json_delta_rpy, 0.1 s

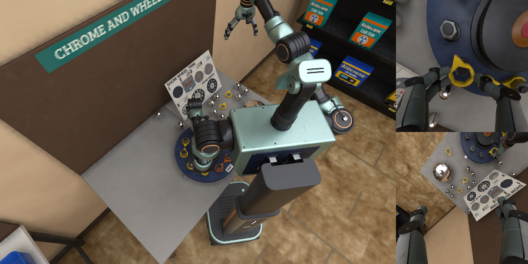R 622 -8 594, 0 0 -100, 0 100 0, 126, tips 0 -75 146, 12 74 147, -12 74 147. L 413 249 108, 0 0 -100, -97 26 0, 42, tips 0 30 145, 12 -29 146, -12 -28 146. Base. Camera -301 327 1292, 50 -7 -87, -13 -99 0

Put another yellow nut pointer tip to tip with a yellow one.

{"left": {"position": {"x": 0.4, "y": 0.7, "z": -9.1}, "rotation": {"roll": -0.1, "pitch": 0.0, "yaw": 0.5}, "grip": 0.22}}
